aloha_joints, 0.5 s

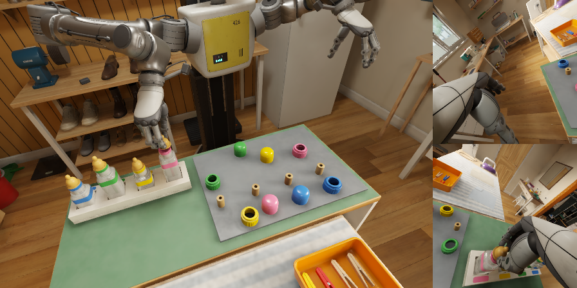R joints 92 98 -85 120 -110 77 -100, 522 -418 1027, 0 -1 -100, 81 -58 0, 19, tips 16 33 134, 26 69 135, 7 67 135, -12 46 60. L joints 80 77 -57 143 72 -98 98, 530 242 1096, 0 0 -100, -96 -29 0, 104, tips 9 10 133, 25 -112 135, 7 -113 135, -11 -113 131. Torso joints 665. Base. Camera 1024 -445 1413, -70 26 -66, 42 90 -9
[1.388, 1.350, -0.988, 2.498, 1.250, -1.710, 1.713, 1.00, 0.009, 0.010, 0.133, 0.025, -0.112, 0.135, 0.007, -0.113, 0.135, -0.011, -0.113, 0.131, 1.603, 1.718, -1.481, 2.092, -1.918, 1.346, -1.737, 0.18, 0.016, 0.033, 0.134, 0.026, 0.069, 0.135, 0.007, 0.067, 0.135, -0.012, 0.046, 0.060, 0.665, 0.000, 0.000, 0.000]

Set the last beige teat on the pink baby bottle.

[1.388, 1.350, -0.988, 2.497, 1.249, -1.710, 1.712, 1.00, 0.009, 0.010, 0.133, 0.025, -0.112, 0.135, 0.007, -0.113, 0.135, -0.011, -0.113, 0.131, 1.588, 1.709, -1.488, 2.112, -1.958, 1.351, -1.709, 0.04, 0.017, 0.042, 0.132, 0.025, 0.064, 0.134, 0.007, 0.064, 0.134, -0.012, 0.046, 0.060, 0.665, 0.000, 0.000, 0.000]
